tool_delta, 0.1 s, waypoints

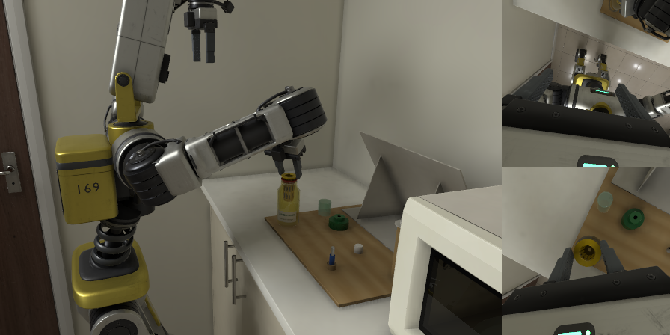R 116 347 1080, 24 90 36, 83 0 -55, 47. L -130 23 1080, 0 100 0, 41 0 -91, 110. Base. Camera 1428, 0 30 96, 100 -1 0

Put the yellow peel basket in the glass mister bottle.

R498500504500500501495 L499500500 B499500500
